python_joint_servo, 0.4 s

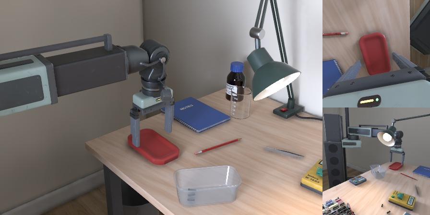R joints 51 165 4 -90 84, 493 -523 53, 5 4 -100, -71 71 -1, 110. Torso joints 548. Camera -515 -660 653, 89 10 -45, 10 -99 -1
arm.servo_j([0.893, 0.165, 0.067, -1.572, 1.461])
arm.gripper.move(0.110)
torso.move(0.548)

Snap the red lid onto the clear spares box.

torso.move(0.535)
